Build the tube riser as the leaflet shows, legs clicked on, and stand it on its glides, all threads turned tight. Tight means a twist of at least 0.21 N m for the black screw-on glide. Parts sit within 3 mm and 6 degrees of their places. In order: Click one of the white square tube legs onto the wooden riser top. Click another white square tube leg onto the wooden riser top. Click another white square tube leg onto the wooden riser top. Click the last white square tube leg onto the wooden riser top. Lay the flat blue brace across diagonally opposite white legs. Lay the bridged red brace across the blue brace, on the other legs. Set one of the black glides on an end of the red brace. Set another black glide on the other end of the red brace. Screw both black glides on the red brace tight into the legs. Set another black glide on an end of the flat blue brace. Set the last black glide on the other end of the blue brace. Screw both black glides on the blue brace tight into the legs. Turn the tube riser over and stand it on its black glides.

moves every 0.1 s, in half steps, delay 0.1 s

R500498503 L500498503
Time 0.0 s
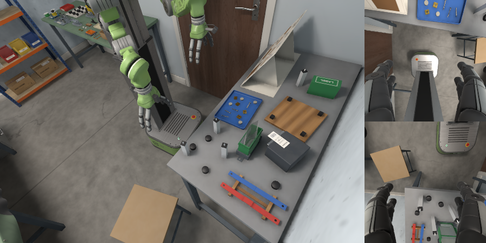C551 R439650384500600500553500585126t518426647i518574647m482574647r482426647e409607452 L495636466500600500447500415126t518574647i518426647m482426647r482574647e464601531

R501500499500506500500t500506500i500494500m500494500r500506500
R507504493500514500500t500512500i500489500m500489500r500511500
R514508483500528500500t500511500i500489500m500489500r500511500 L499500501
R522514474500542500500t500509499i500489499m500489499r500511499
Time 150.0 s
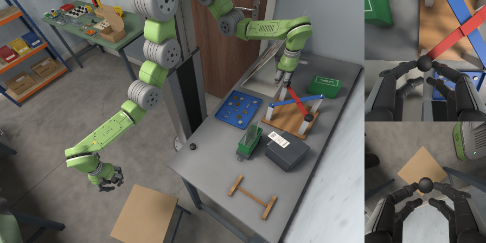C551 R387686325500600499588500548027t518480647i518523647m482516645r482485645e438617383 L587668429500600500440500420027t518520647i518477647m482489644r482512644e533615484

Rt500505498i499493498m500501500r500499500 Lt500490497i501517495m500505498r500495498
Rt500507498i499491498m500498500r500503500 Lt500486495i501523492m500512495r500488495
R502498504t500508498i499488497m500495499r500505499 Lt500488496i501521493m500509496r500491496
Rt500510497i499485496m500492498r500508498 Lt500490497i501518494m500503499r500497499
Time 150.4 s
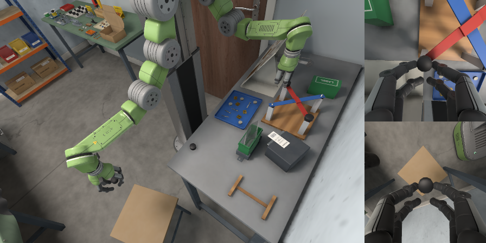C551 R387686325500600500588500548026t518480647i518523647m482516645r482484645e438617383 L587668429500600500440500420026t518519647i518477647m482494642r482507642e533615484

Rt500508497i499487496m500496498r500504498 Lt500493497i502514495m500497501r500503501
Rt500507498i499490497m500501500r500499500 Lt500494498i502512497m500495502r500505502
Rt500505498i499492497m500504501r500496501 Lt500496498i502510497m500494502r500506502
Ri499493498m500505502r500495502 Lt500496499i502509498m500495502r500505502
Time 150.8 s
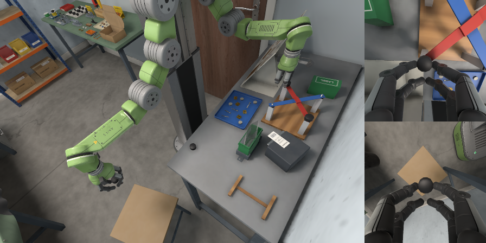C551 R387686325500600499588500548026t518480647i518522647m482511644r482489644e438618383 L587668429500600500440500420026t518519647i518477647m482492643r482509643e533615484

R500492503t500504499i499494499m500505502r500495502 Lt500498499i501505498m500499500r500501500
R500480503500504500500t500504499i499495499m500504501 L499498502t500499500i500501500m500503499r500497499
R500460503500508500500t500503499i499495499m500503501r500497501 Lt500501500i500499500m500503499r500497499
R499436502500512500500i499495498 L500500503t500502500i500499500m500501499r500499499
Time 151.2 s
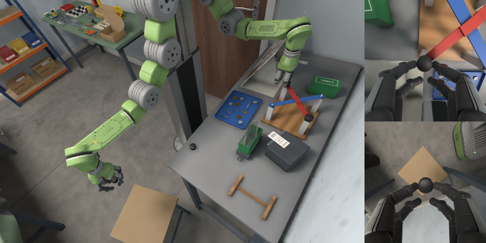C551 R387683325500600500588500547027t518480647i518523647m482517646r482483646e438617383 L587668429500600500440500420029t518520647i518475647m482490644r482511644e533615483

R499414502500518500500i499495499m500502500r500498500 Lt500503500i500499500m500498500r500502500
R499398502501522498500i499495499m500501500r500499500 Lt500503500i500498500m500497500r500503500
R499394502501522498500t500506498i499491498m500496499r500504499 Lt500508500i500493500m500486502r500513502
R499402502501520498500t500509497i499486496m500491497r500509497 Li500493499m500485502r500514502
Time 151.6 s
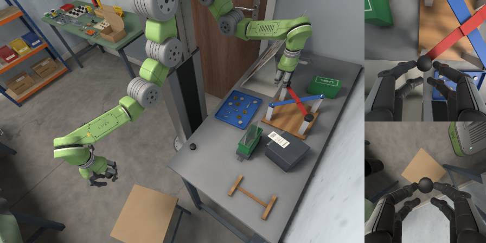C551 R387668325500600499593501537027t518480647i518523647m482519646r482481646e438614383 L587668429500600500440500420033t518523647i518474647m482489643r482512644e533615483

R499424502501516498500t500511496i499484494m500489496r500511496 Li500497499m500486502r500513502
R499448502503510500500t500510497i499486496m500494498r500506498 Lt500501500i500501500m500491502r500508502
R500470503503506500500t500508498i499489497m500501500r500499500 L499494502i500502500m500495501r500505501
R500486503t500506498i499492498m500505502r500495502 L497484500i500502500
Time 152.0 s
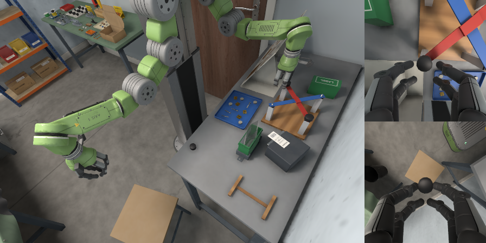C551 R387652325500600500597500526026t518480647i518522647m482510643r482491643e436608381 L587668429500600500440500420044t518529647i518469647m482474646r482526646e533615483

Rt500505498i499493498m500506502r500494502 L489474495500498500500
Rt500504499i499494498m500505502r500495502 L473470486500494500500
Ri499494498m500504501r500496501 L453472477500490500500
Ri499494499 L432480465500486500500
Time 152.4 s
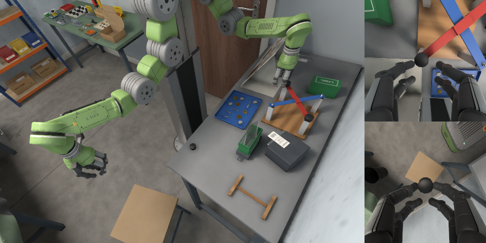C551 R387651325500600501597500525027t518480647i518523647m482515645r482485645e436607381 L584663427500600500441500419042t518529647i518471647m482471646r482529646e533613484

Ri499494498 L415492455500484500500
Ri499494498 L404504449499482502500
Rt500506499i499492498m500499500r500501500 L399512449499480502500
Rt500506498i499491498m500497499r500503499 L399516449499480502500
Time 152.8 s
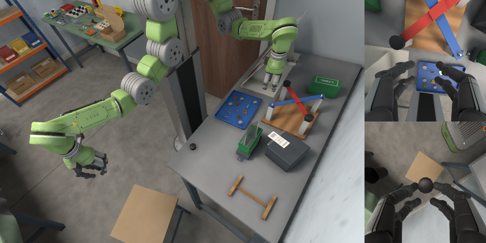C551 R387651325500600501597500525027t518480647i518523647m482517645r482483646e436607381 L568661418501600500450501413042t518529647i518471647m482471646r482529646e531614485

Rt500507498i499490498 L398518450499480502500
Rt500506498i498492498m500499500r500501500 L396518449499480502500
Rt500504498i498493498m500501500r500499500 L396520449499480502500
Ri498494498m500503501r500497501 L396520449499480502500
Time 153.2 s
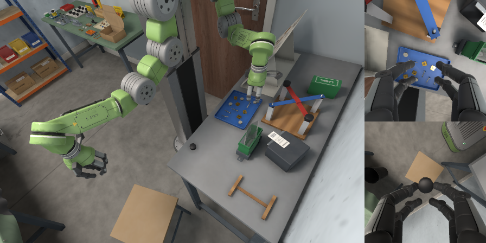C551 R387651325500600501597500525026t518480647i518523647m482515645r482485645e436607381 L547665408501600500463501407042t518529647i518471647m482471646r482529646e531617481

Rt500503499i499494499 L398520450499480502500
Rt500505499i499493498m500501500r500499500 L396520449499480502500
Rt500508497i499488496m500495498r500505498 L398522450498482503500
Rt500511496i499484495m500491497r500509497 L398520450498482503500
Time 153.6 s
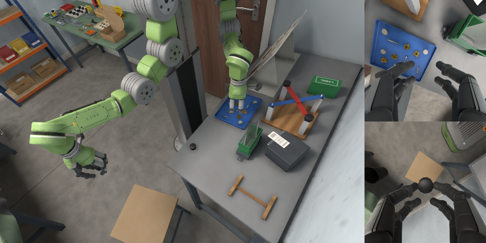C551 R387651325500600501597500525027t518480647i518523647m482517645r482483646e436607381 L523670396501600501479501402042t518529647i518471647m482471646r482529646e528620470

Rt500510497i499486496m500493498r500507498 L398520450499480502500
Rt500509497i499486496m500497499 L396522449499480502500
Rt500507498i498489497m500502501r500498501 L396522449497480500500
Rt500506498i498491497m500504501r500495501 L398522450497480500500
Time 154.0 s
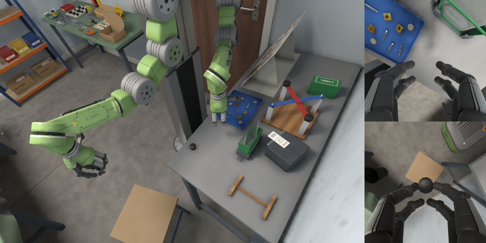C551 R387651325500600501597500525026t518480647i518522647m482510643r482490643e436607381 L504674387501600501490501400042t518529647i518471647m482471646r482529646e523620460

Rt500505499i498492498m500506502r500494502 L399520449498480503500
Rt500504499i498494499m500505502r500495502 L399522449498480503500
Ri498494499m500504502r500496502 L405520451499482502500
Rt500504499i499495499m500503501r500497501 L416518456497484500500
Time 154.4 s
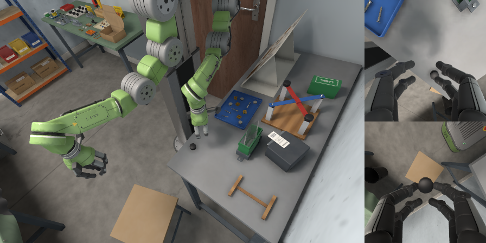C551 R387651325500600501597500525027t518480647i518523647m482515645r482485645e436607381 L483678376501600501504501400042t518529647i518471647m482471646r482529646e513616447

Rt500503499i499495498 L436512465496488502500
Ri499495498m500502500r500498500 L456510476498492503500
Ri499495498 L476504486
Rt500505499i499493499m500499500r500501500 L492500494
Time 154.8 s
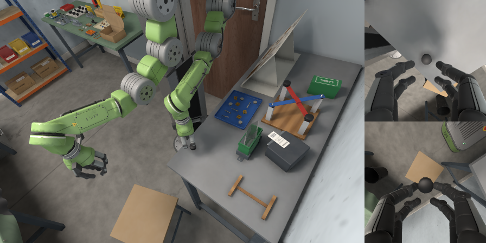C551 R386651325500600501597500525027t518479647i518523647m482518646r482482646e436607381 L469682368501600501513501401042t518529647i518471647m482471646r482529646e504609437

Rt500508497i499489497m500494498r500506498
Rt500511496i499484495m500489496r500511496
Rt500510496i499486495m500493497r500508497
Rt500507498i499489497m500499500r500501500
